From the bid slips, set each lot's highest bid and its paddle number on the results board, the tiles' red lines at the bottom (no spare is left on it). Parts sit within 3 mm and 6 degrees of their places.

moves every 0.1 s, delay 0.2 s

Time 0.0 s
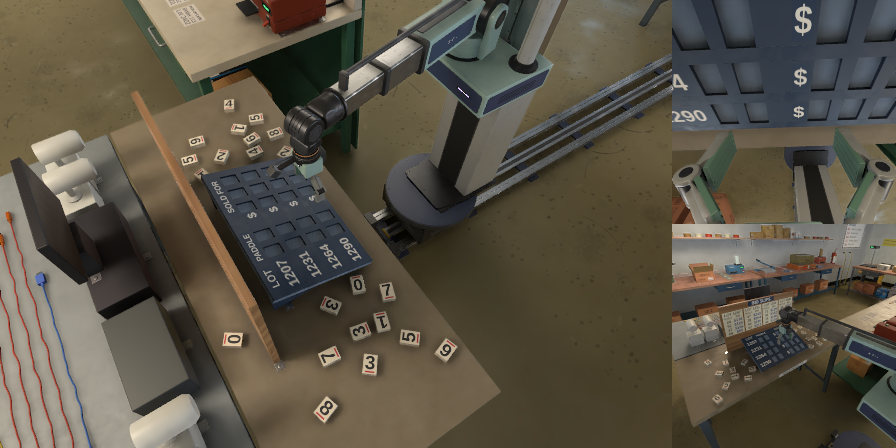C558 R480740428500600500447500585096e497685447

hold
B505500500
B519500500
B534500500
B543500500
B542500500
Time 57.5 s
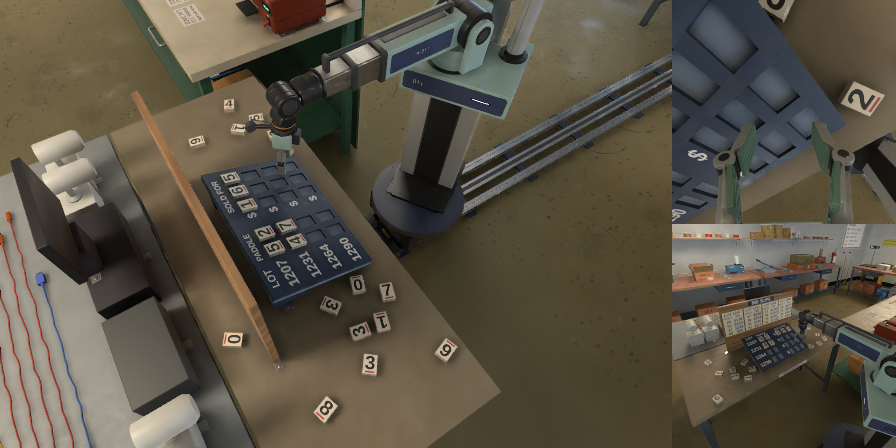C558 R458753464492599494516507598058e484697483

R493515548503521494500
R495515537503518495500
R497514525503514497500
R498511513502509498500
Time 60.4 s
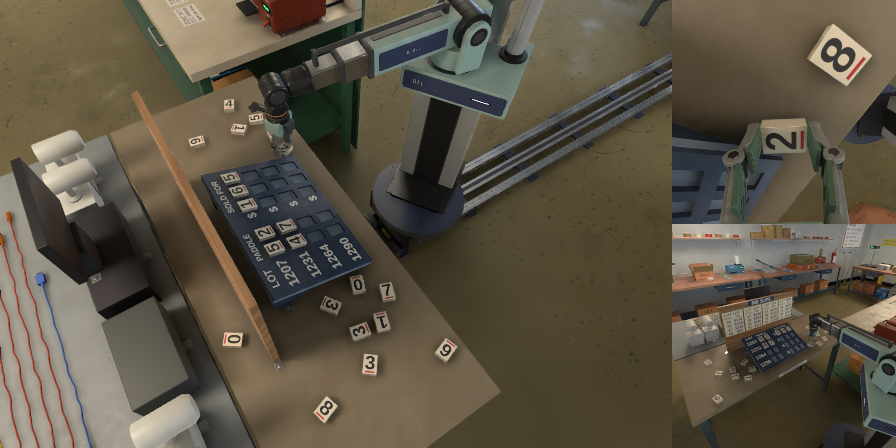C558 R455760485499600499552501586046e478702495

R498457450495513507500
R497466441494515507500
R497476435493515507500
R497483432492515507500
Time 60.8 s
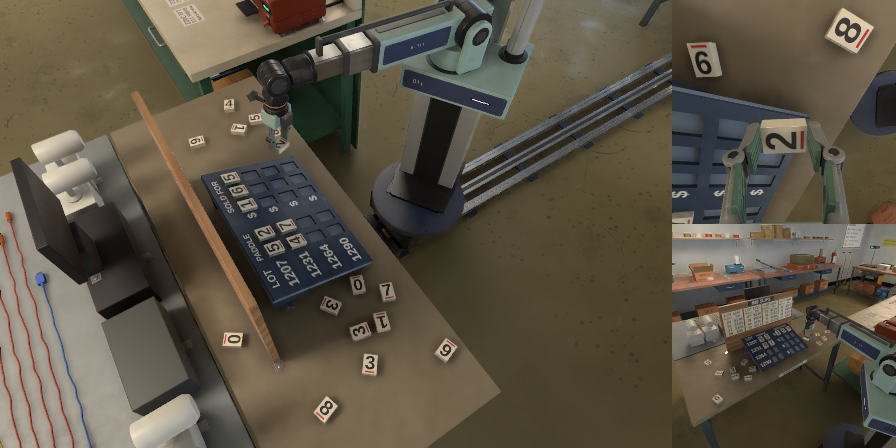C558 R454745471492600496562509578046e481689485

R497491430492515507500
R497498430492515507500
R496507433491514507500
R495512439491513506500
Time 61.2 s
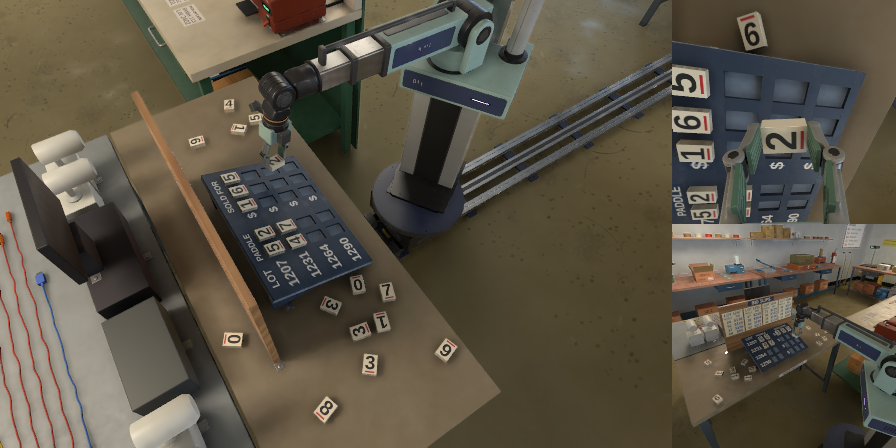C558 R453741451484598490573519566046e483686473

R495515454493511505500
R496515470495508503500
R497511485497504502500
hold
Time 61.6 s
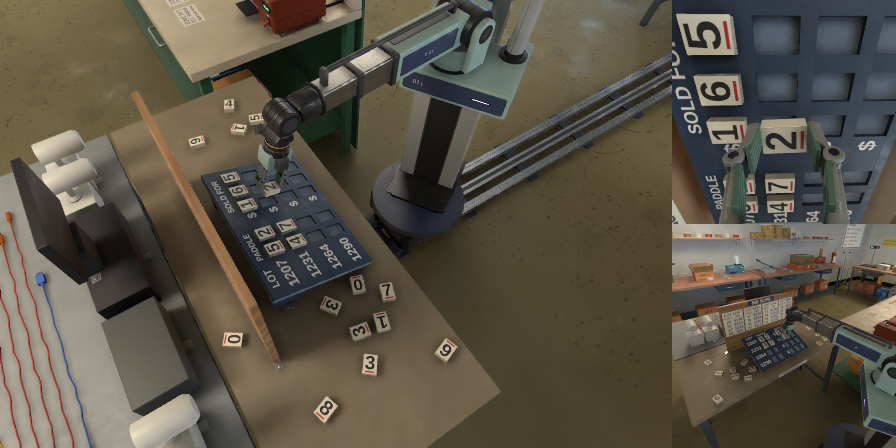C558 R451745431475596485580529552046e485691456

hold
hold
hold
R499504500
R498508499
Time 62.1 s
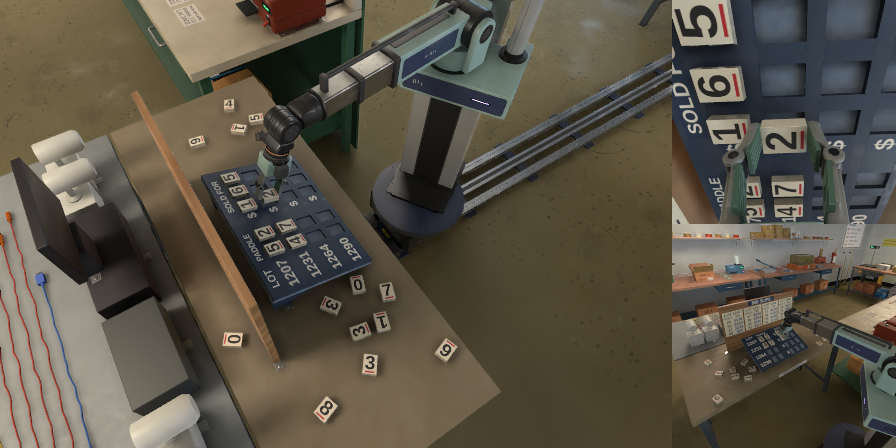C558 R451746429474595484581531550046e485693455

R497511498
R497510498
R497509498
R498508499500500500510
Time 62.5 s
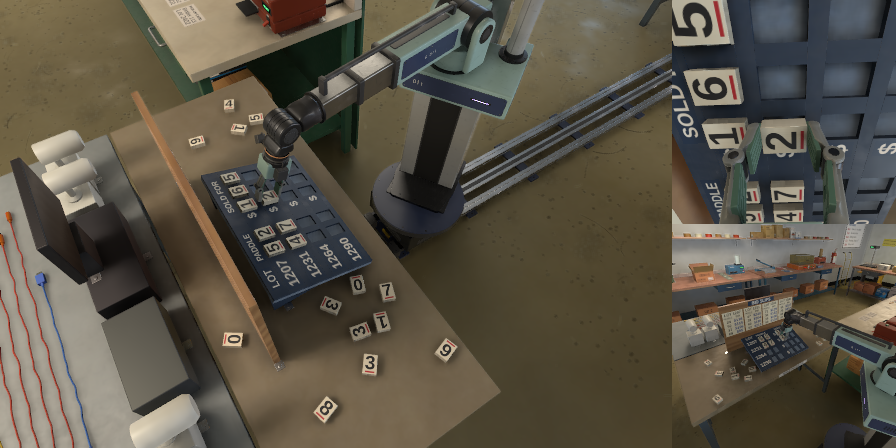C558 R450749429474595484581531551046e484694454

R498506499500500500506
hold
hold
R501499500
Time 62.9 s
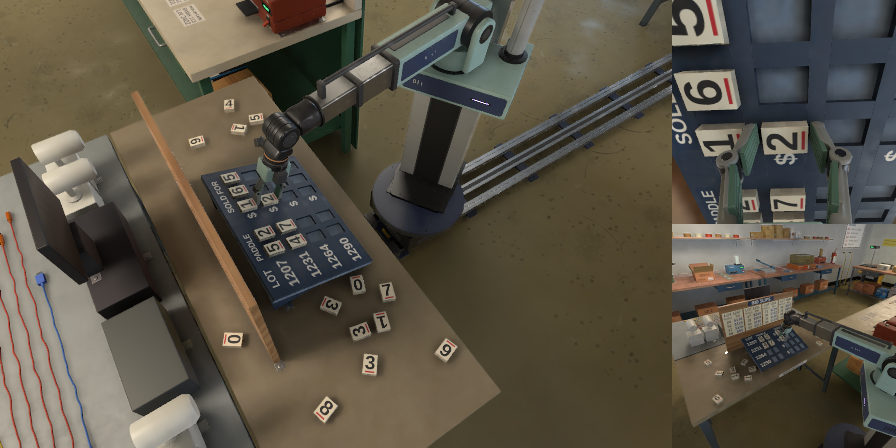C558 R449751428474595484581531551053e484697454

R502493502
R502486506
R498483520500501500500
R491485535500502499494
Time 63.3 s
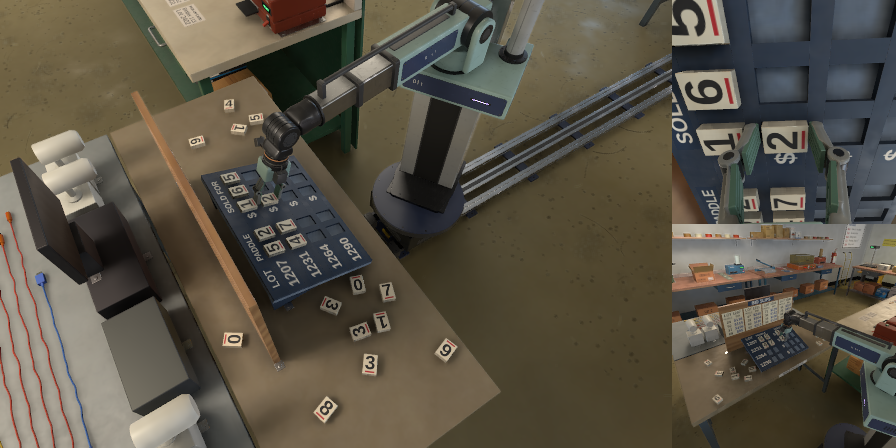C558 R450750429474595484581531551052e484697454

R483492551500504497500
R477497561500505496500
R474502566501506495500
R472505568501507495500
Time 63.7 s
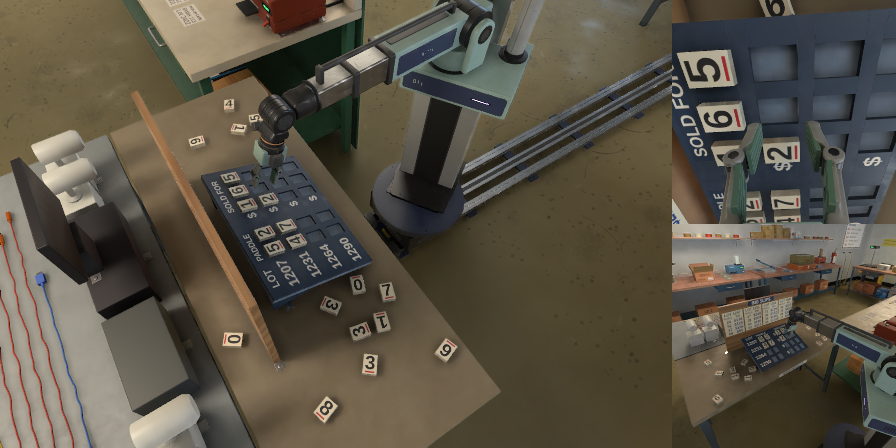C558 R447746441475596484582529548046e482692462

R471507568502508494500
R471508567502508494500
R471508567502508494500
R471508567502507494500
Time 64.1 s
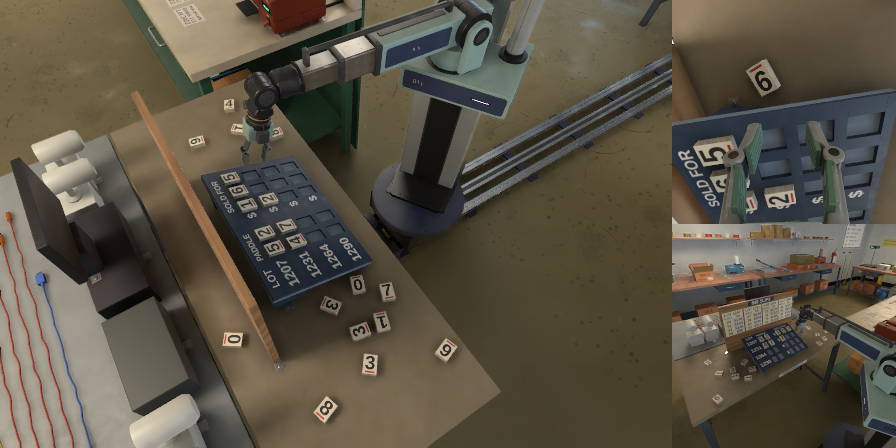C558 R437748463480597487588524542046e472693480

R471508568502507494500
R471508568503508495500
R471508568503508495500
R471508567503508495500
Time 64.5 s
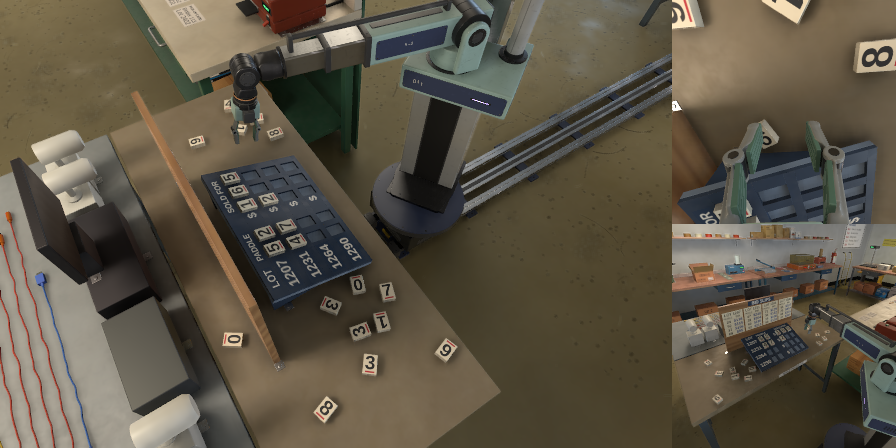C558 R428750485486599490592517535046e461694497

R471507567503508495500
R471508567503508495500
R471508567503508495500
R471509567503508495500
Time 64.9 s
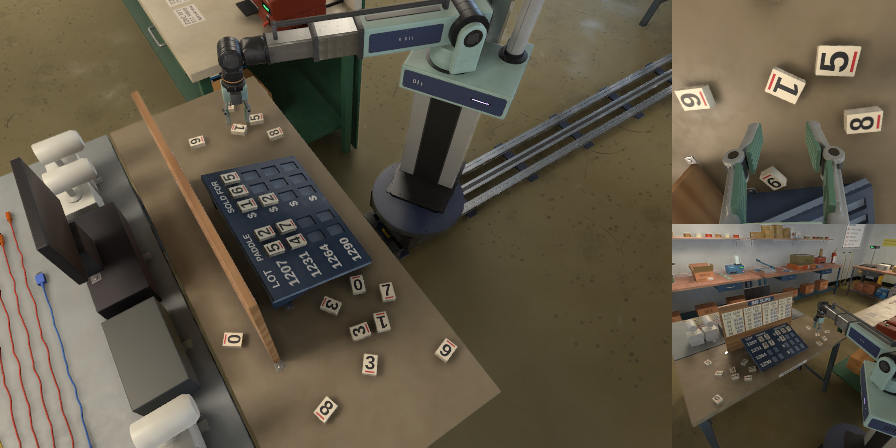C558 R418753508491599494596510526046e449696514

R472512565503507495500
R474514560503507495500
R480516546503506496500
R487515530502504497500
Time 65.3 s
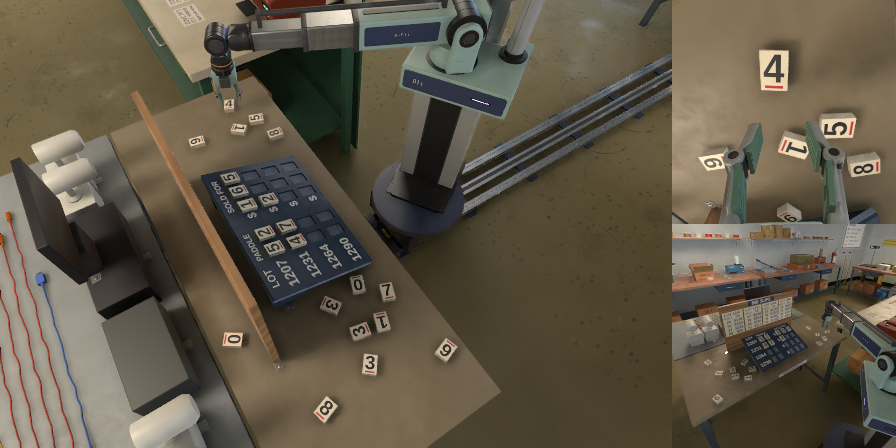C558 R409756530497600497598504518046e437698531

R494511515
hold
R499502502501501500500
hold
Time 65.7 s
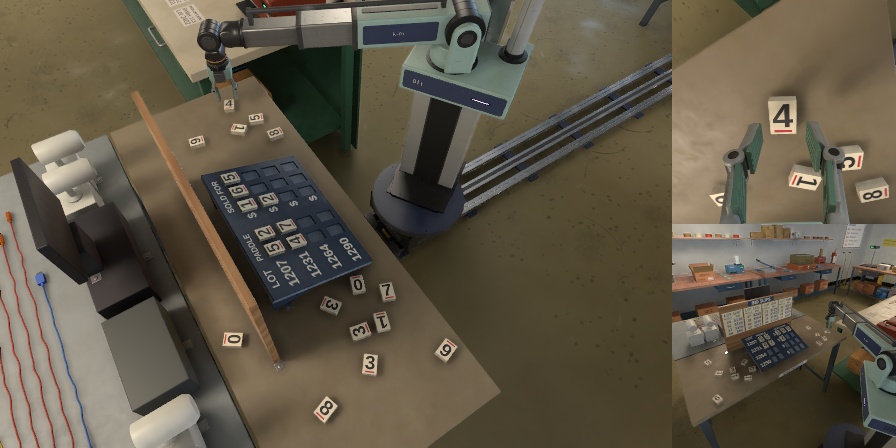C558 R405761540500600499599500513046e430702541

hold
R500500500
R500505500
R500514500500501500500
R500521499
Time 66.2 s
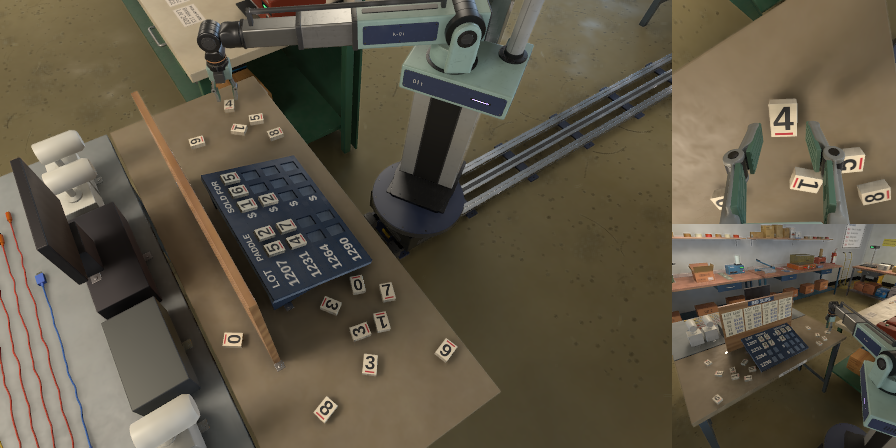C558 R404761540500600500599500513046e429703541

R500522499
R500517499
hold
R500504500500500500460
